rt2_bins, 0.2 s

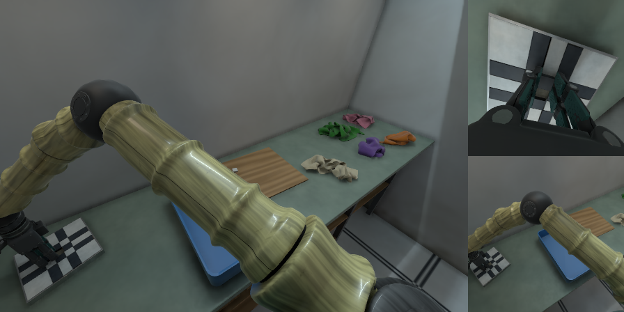R 757 272 40, 0 1 -100, 97 26 1, 25. Base. Camera 122 -49 706, 66 -46 -60, -57 -82 0

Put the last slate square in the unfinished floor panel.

0 128 128 128 128 128 128 162 128 128 128
